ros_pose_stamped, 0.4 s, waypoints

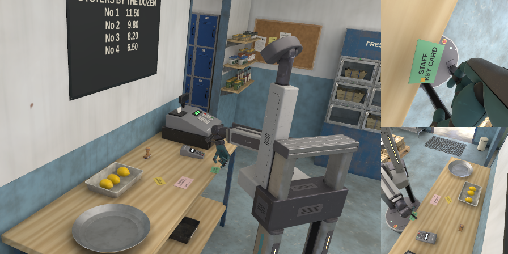R 389 190 955, -62 53 -57, -3 -75 -66, 22, tips 17 19 106, 17 77 106, 6 36 87, -9 31 79, -18 32 71. Camera -1243 1150 1895, 85 -39 -35, -38 -92 9
pose: {position: {x: 0.3887, y: 0.1899, z: 0.9553}, orientation: {x: -0.880, y: -0.106, z: 0.314, w: 0.339}}
gripper: {position: 0.0222}
thumb: {thumb_x: 0.0167, thumb_y: 0.0192, thumb_z: 0.1062}
index: {index_x: 0.0166, index_y: 0.0768, index_z: 0.1061}
middle: {middle_x: 0.0060, middle_y: 0.0361, middle_z: 0.0867}
ring: {ring_x: -0.0085, ring_y: 0.0312, ring_z: 0.0785}
little: {little_x: -0.0183, little_y: 0.0322, little_z: 0.0707}

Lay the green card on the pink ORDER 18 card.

pose: {position: {x: 0.4020, y: 0.1607, z: 0.9394}, orientation: {x: -0.788, y: -0.070, z: 0.307, w: 0.529}}
gripper: {position: 0.0100}
thumb: {thumb_x: 0.0176, thumb_y: 0.0264, thumb_z: 0.1035}
index: {index_x: 0.0176, index_y: 0.0664, index_z: 0.1049}
middle: {middle_x: 0.0059, middle_y: 0.0361, middle_z: 0.0866}
ring: {ring_x: -0.0091, ring_y: 0.0313, ring_z: 0.0787}
little: {little_x: -0.0179, little_y: 0.0324, little_z: 0.0704}
